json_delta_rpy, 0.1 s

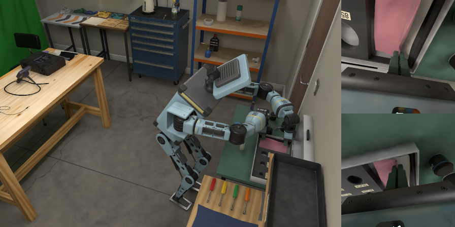R 495 151 869, 24 6 -97, -21 98 1, 2. L 636 174 869, 7 1 -100, -21 98 0, 2. Base. Camera 693 -1331 2192, -42 65 -63, 84 54 0

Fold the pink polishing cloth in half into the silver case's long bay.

{"right": {"position": {"x": -0.6, "y": 2.5, "z": -2.2}, "grip": 0.00}, "left": {"position": {"x": -0.5, "y": 2.7, "z": -2.0}, "grip": 0.00}}
